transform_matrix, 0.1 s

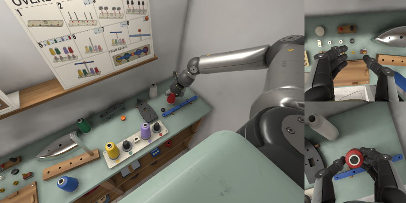R 541 -469 107, 41 -11 -91, -24 -97 1, 41, tips 0 -31 145, 23 20 147, 0 28 147, -23 19 147. L 561 439 151, 29 -4 -96, -14 -99 0, 39, tips 0 29 145, 23 -28 146, 0 -28 146, -23 -28 147. Base. Camera 119 -41 753, 53 -34 -78, -54 -84 0
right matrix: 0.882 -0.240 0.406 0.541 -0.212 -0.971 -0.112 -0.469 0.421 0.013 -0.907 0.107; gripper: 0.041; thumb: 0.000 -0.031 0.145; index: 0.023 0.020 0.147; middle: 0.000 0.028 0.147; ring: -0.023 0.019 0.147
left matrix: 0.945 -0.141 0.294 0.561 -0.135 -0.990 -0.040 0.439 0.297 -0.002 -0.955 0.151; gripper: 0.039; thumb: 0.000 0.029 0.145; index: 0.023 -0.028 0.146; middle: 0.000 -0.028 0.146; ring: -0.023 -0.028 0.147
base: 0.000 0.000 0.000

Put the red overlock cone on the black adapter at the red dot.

right matrix: 0.905 -0.173 0.389 0.534 -0.135 -0.983 -0.124 -0.449 0.404 0.059 -0.913 0.138; gripper: 0.027; thumb: 0.000 -0.024 0.143; index: 0.023 0.017 0.146; middle: 0.000 0.025 0.146; ring: -0.023 0.014 0.146
left matrix: 0.945 -0.141 0.294 0.561 -0.135 -0.990 -0.041 0.439 0.297 -0.001 -0.955 0.151; gripper: 0.040; ring: -0.023 -0.027 0.147
